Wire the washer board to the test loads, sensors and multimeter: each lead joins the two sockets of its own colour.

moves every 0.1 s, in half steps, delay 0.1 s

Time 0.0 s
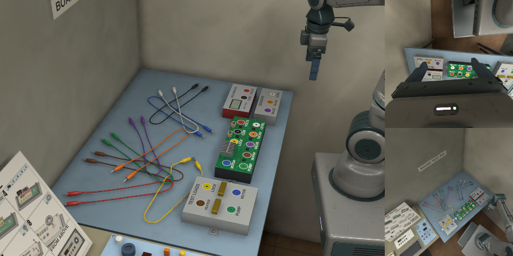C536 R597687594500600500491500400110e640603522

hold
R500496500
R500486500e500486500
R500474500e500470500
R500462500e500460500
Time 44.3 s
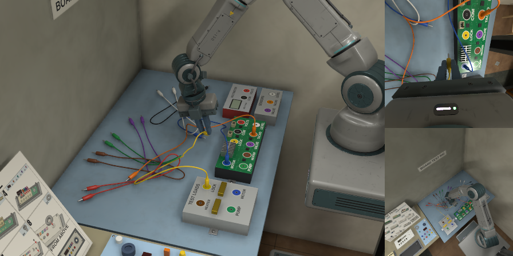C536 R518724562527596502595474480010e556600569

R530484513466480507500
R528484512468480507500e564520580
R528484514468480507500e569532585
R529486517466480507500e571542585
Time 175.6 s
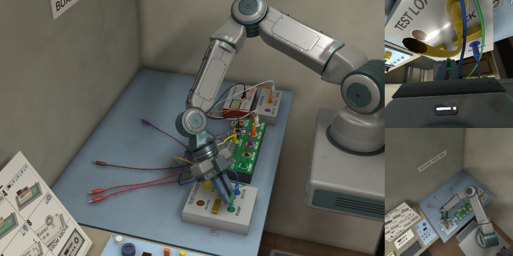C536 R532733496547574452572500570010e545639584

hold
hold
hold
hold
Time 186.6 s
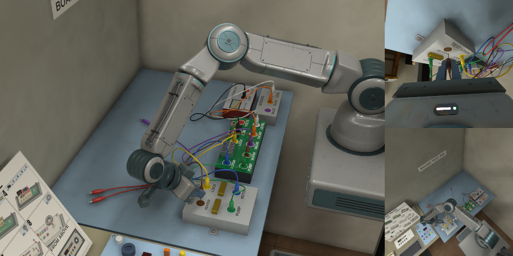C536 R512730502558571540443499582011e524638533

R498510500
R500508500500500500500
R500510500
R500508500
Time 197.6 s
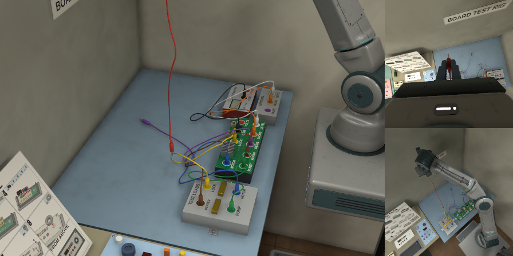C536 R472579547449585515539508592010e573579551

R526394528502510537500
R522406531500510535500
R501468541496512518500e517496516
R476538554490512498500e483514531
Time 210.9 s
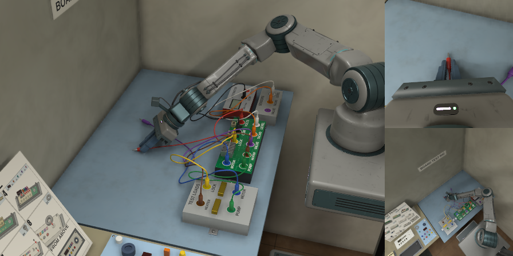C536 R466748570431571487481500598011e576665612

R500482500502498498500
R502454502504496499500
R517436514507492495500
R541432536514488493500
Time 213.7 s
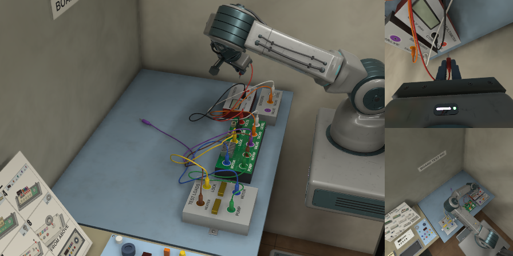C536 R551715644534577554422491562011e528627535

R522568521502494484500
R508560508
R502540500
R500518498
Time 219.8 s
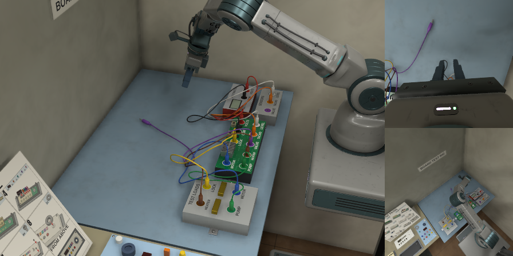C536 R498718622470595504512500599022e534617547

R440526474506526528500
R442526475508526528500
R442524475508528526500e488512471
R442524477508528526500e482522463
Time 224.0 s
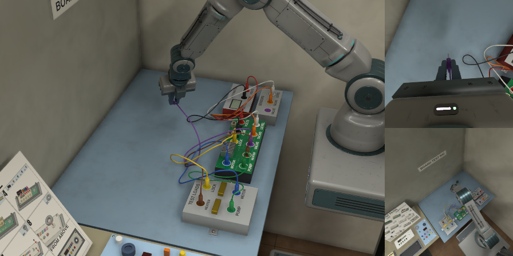C536 R492727609489592538596500528010e545605555

R558488505476530497500
R558488507474530496500e543484546
R560488507474532498500
R558490507475532501500
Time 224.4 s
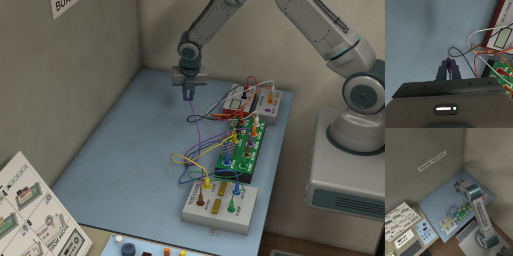C536 R504724610499598522600500505010e554600566

R559488509477530501500
R561488509477530503500
R562488508476532505500
R562488508476530507500
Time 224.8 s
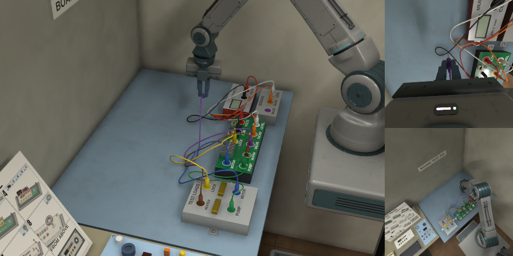C536 R517721611501600505598500482010e565597575

R561488509476530507500
R563490510476530507500
R563490510477532509500
R566490508477532511500
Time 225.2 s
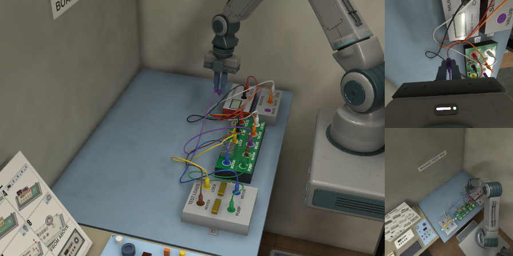C536 R531719613495599488591500460010e578594584

R566490508479530512500
R566490508480530514500
R566490508480530514500
R568490509482530517500
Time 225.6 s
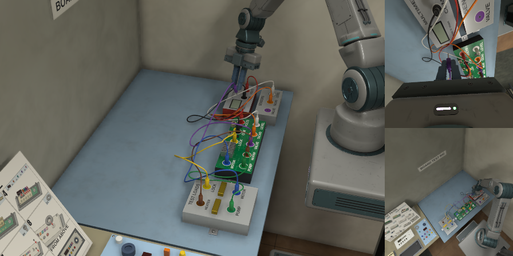C536 R545717615481595475580500439010e594593590

R568490509482530517500
R570490509484532517500
R570494507484532519500
R570500507485530521500
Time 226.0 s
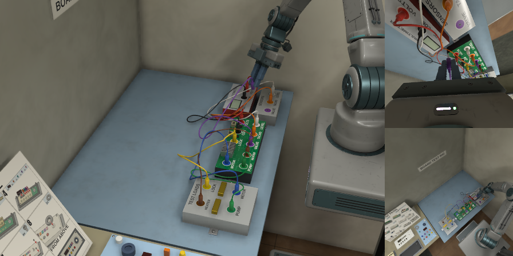C536 R559715617464588470563500423010e613592593

R570512507487530522500e586520511
R564526506490528518500e583530514
R541554501493518513500e563548530
R515574499497508505500
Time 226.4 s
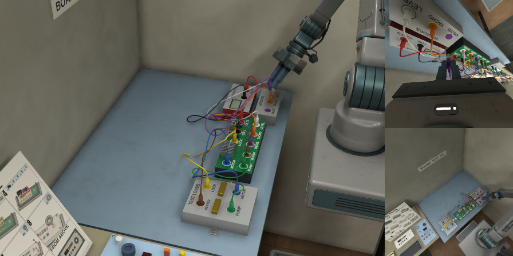C536 R574717618444578472545500411010e631596596

R487562493
R472532488
R480510487
R493502496
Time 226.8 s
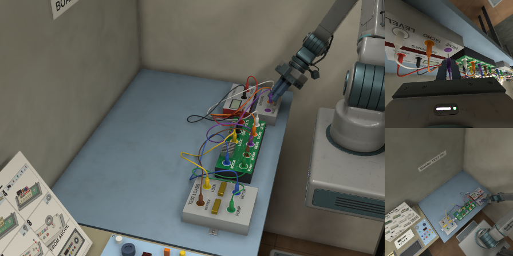C536 R573729617441576473542499409010e635606603

hold
R500500500
R500502500
R502508500
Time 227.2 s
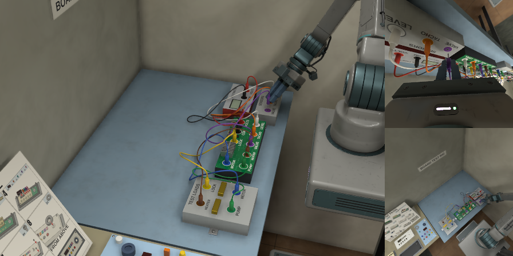C536 R572729616442577473542500409010e635606603

R502514502
R502514502
R500510502
R500508500
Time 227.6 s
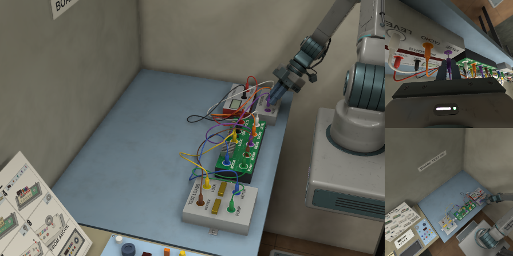C536 R572732616442576473542499409010e635608604

R500510500
hold
hold
hold
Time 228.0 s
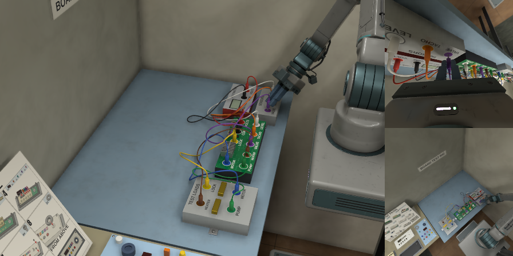C536 R572733616442576473542499409010e635610605

R500510500
R500518500
R500526500
R500526500
R500522500
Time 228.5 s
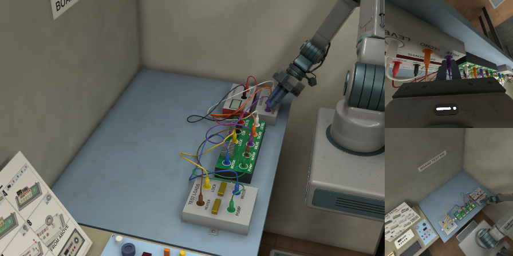C536 R572736616441576473542499409010e636612607

hold
hold
R500508500
R500500500
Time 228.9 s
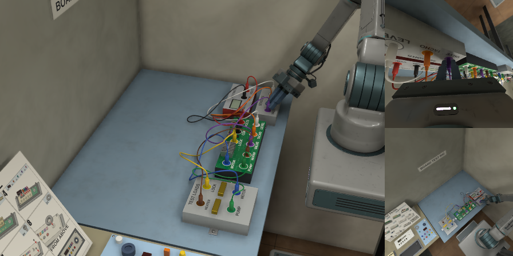C536 R572736616440575472542500409010e637614607

R500498500
hold
hold
R500498500500500500511
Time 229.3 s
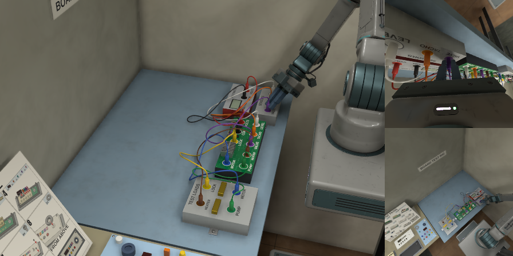C536 R572736616442577473542499409010e636613607

hold
hold
hold
R508490502
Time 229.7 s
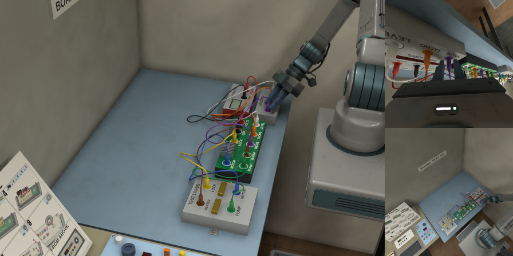C536 R572736616442577473542499409021e636612606

R521472509
R535454516501500496500
R545442520505500489500
R545440520508500481500
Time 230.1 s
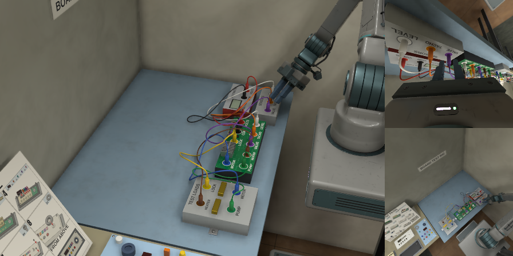C536 R578729619443578473541499409021e636607603

R541444517512500474500
R539448517515500470518
R537448516515500469500
R537448516515500469500
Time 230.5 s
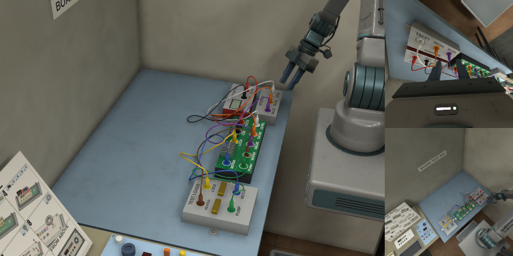C536 R587717623459589481541500409039e628592591

R537446518513500468500
R537446518512500472500
R537446518511500478500
R532458513505500485500
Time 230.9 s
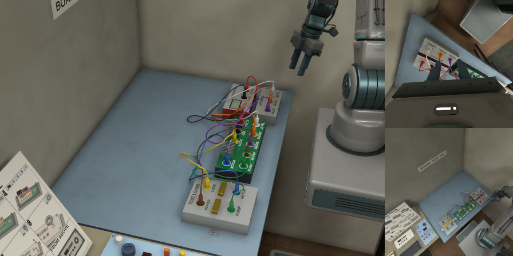C536 R595705627479597491541500409039e618581579

R515478505
hold
hold
hold
hold
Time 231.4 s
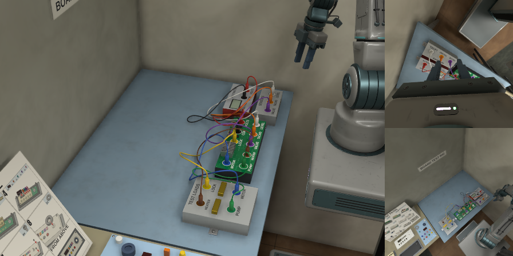C536 R598701628484598492541500409039e616578574

hold
R500502502
hold
hold
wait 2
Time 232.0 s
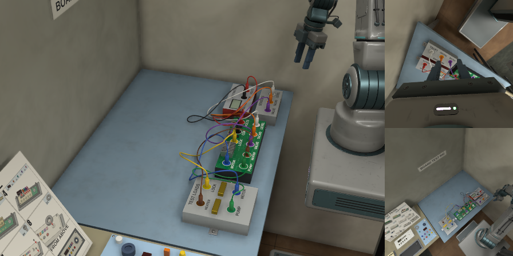C536 R598701628484598492541500409039e616578575

hold
hold
hold
hold
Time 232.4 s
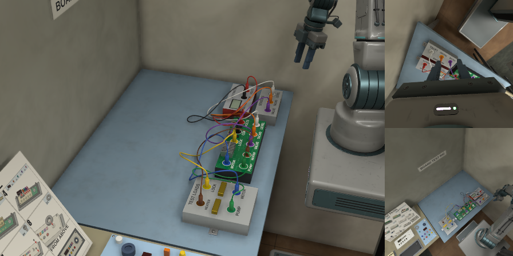C536 R598701628484598492541500409039e616578575

hold
hold
hold
hold
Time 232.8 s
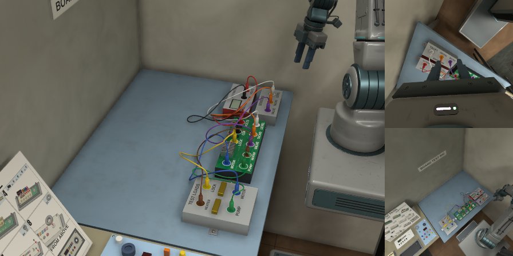C536 R598701628484598492541500409039e616578575

done
